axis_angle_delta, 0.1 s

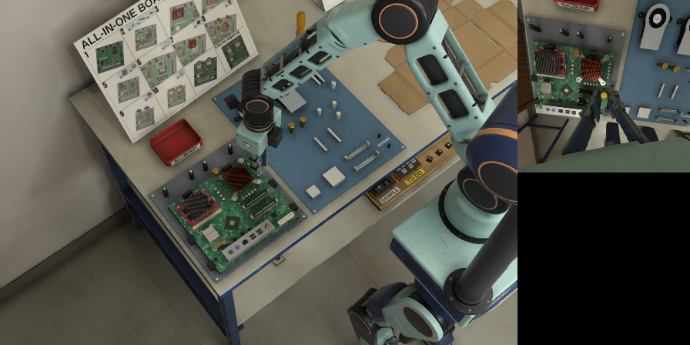R 436 234 119, -1 1 -100, 39 -92 -1, 14. Base. Camera -184 678 1521, 38 -27 -88, -61 -80 -2

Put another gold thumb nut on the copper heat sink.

position: -0.2 0.4 -1.4; rotation: 0.02 0.01 1.00 8.9; gripper: 0.0
base: 0.0 0.0 0.0
